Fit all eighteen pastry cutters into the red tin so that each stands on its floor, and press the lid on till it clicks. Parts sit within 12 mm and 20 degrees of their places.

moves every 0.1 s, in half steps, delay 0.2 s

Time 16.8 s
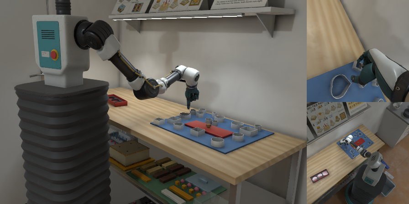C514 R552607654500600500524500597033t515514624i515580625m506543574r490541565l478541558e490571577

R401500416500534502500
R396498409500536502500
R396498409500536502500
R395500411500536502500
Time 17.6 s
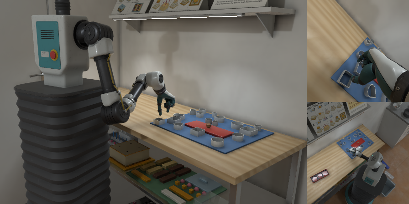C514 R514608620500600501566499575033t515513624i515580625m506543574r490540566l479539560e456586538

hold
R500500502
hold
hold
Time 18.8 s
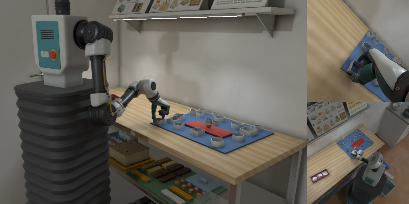C514 R511616617500600500569500572028t515517624i515576625m506543574r490540566l479539560e448586537

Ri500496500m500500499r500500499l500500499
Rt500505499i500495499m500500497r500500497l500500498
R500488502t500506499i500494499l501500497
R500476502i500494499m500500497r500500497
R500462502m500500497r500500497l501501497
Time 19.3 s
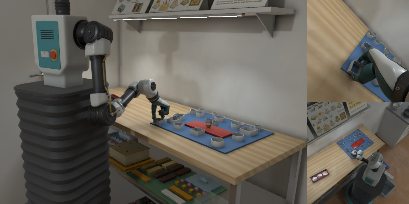C514 R511616617500600500569500572024t515519624i515574625m506544572r491540564l479539558e448586537

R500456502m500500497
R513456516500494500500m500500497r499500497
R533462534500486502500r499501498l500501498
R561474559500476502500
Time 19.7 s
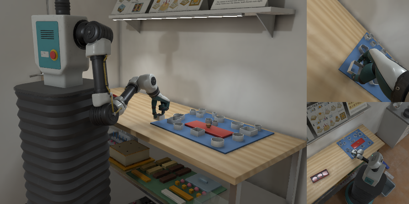C514 R512608618500600500568500573024t515520624i515574625m506544568r490540561l479540555e453586538

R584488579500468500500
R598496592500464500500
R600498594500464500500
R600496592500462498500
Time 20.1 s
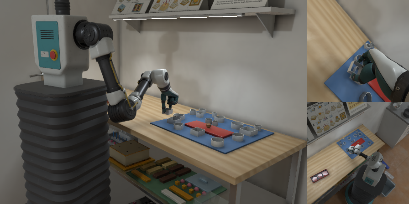C514 R530605635499600500549501587024t515520624i515574625m506544567r490541560l479541554e473583550

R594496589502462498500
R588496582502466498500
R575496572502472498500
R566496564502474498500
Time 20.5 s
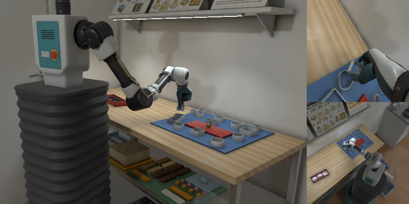C514 R548605651499600499527501596024t515520624i515574625m506544567r490541560l479541554e489574572

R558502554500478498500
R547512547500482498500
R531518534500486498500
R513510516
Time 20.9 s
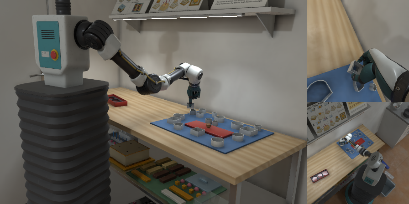C514 R561607663499600499511501599024t515520624i515574625m506544567r490541560l479541554e497559591

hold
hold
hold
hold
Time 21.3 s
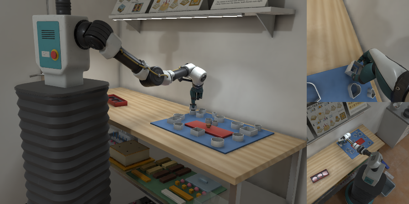C514 R563608665499600500508500600024t515520624i515574625m506544567r490541560l479541554e499555595

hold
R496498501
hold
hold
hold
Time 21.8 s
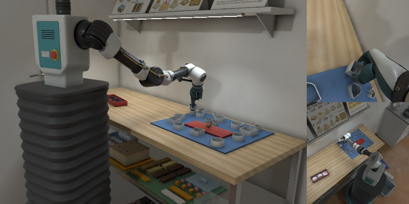C514 R563609665499600500508500600024t515520624i515574625m506544567r490541560l479541554e499555595

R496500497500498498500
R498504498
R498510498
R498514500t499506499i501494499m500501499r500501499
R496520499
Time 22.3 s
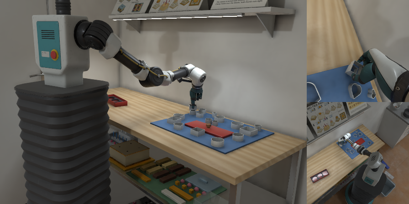C514 R563610665500600500507500600024t515520624i515574625m506544567r490541560l479541554e499555595

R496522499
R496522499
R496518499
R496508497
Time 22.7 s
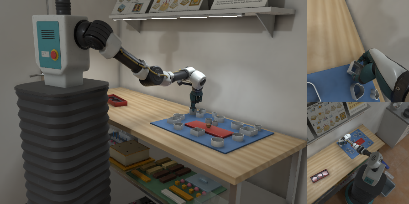C514 R563615665500600500507500600024t514520624i515574625m506545566r490542559l479541553e499554597

hold
hold
hold
Rt500503500i500497500
Rt500499500i500499500
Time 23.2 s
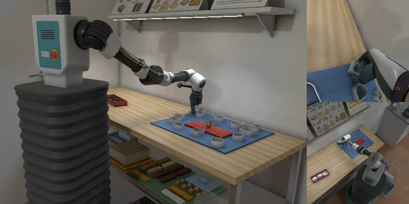C514 R563617665500600500507500600025t514519624i515574625m506545566r490542559l479541553e499553597

Rt500498500i500502500
Rt500496500i500504500
hold
Rm500500501r500500501l500500501
Rt501499500m500499504r500499503
Ri500501500m500499505r500499505l500499502
R496484499m500500505r500499505
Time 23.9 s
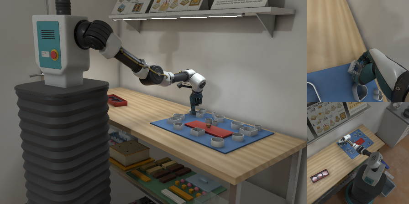C514 R563617665500600500507500600031t514515624i515578625m506544567r490542559l479541554e499553597

R496466499m500500504r500500504l500500502
R497454483500496500500t500495500i500505500m500500503r500500502l500500502
R495454457500490500500r500500501
R491464421502480500500r500500501l500500502
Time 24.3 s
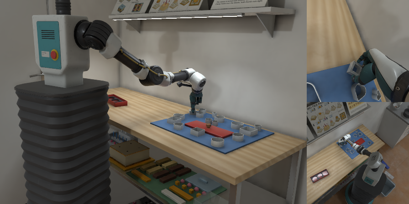C514 R563613665500600500507500600031t515515624i515578625m506544573r490540565l478540556e499555594

R487482386502472502500
R487494364500466502500
R488496358500464502500l501500501
R487496360500464500500
